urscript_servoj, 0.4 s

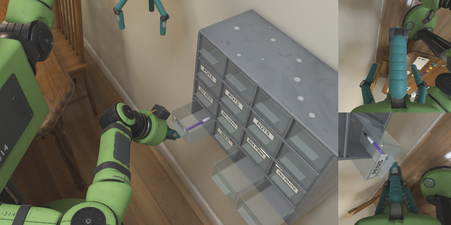R joints 84 -3 -102 102 -140 63 -80, 425 210 4, 47 48 -74, 42 -86 -29, 2. L joints 6 121 21 115 -50 98 -147, 320 337 262, 0 0 -100, 0 -100 0, 102. Torso joints 739. Camera 528 -320 755, -14 62 -77, 97 23 1
servoj([1.4609, -0.0523, -1.7777, 1.7802, -2.4375, 1.1077, -1.4010]) # right
rq_move(250) # right
servoj([0.1118, 2.1174, 0.3611, 2.0142, -0.8678, 1.7147, -2.5733]) # left
rq_move(0) # left
set_torso([0.739])

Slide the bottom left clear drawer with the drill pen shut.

servoj([1.4172, -0.1554, -1.7841, 1.5209, -2.5343, 0.9570, -1.4434]) # right
rq_move(255) # right
